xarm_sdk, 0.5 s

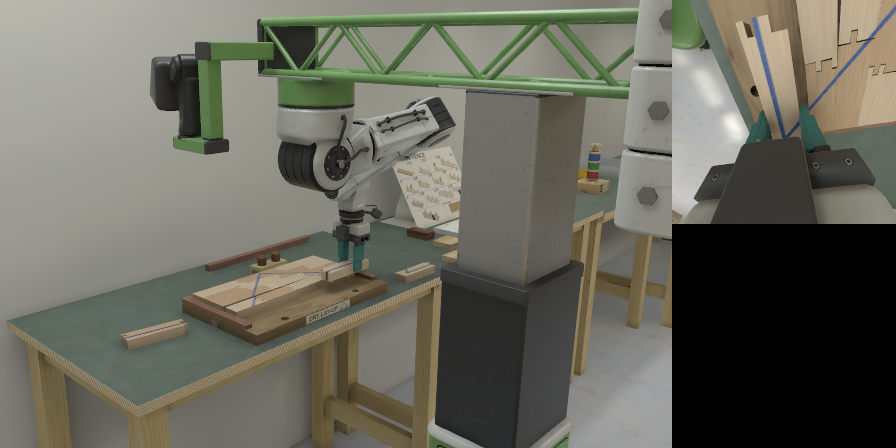R 632 -422 87, 1 1 -100, 100 3 1, 41. Base. Camera -564 865 677, 67 -69 -26, -72 -70 1
arm.set_servo_cartesian([631.9, -422.2, 87.0, 179.7, -0.5, 91.8])
arm.set_gripper_position(369)
base.move(0.0, 0.0, 0.0)

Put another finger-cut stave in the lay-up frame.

arm.set_servo_cartesian([629.9, -425.1, 77.4, 179.7, -0.4, 91.9])
arm.set_gripper_position(283)
base.move(0.0, -0.1, 0.0)
